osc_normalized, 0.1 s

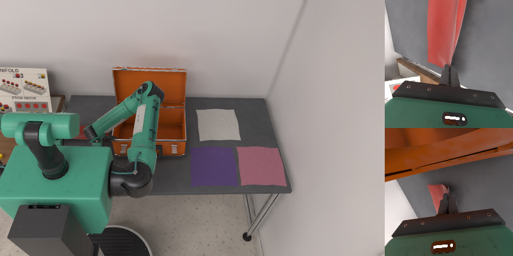R 544 12 37, 53 0 -85, -85 1 -53, 3. L 542 215 38, 51 -1 -86, -86 0 -51, 3. Base. Camera -436 -363 1329, 64 -8 -77, -3 -100 8

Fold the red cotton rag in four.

[-0.030, -0.002, -0.020, 0.004, -0.027, 0.001, 1.00, -0.036, -0.001, -0.019, 0.012, -0.016, 0.001, 0.90, 0.000, 0.000, 0.000]
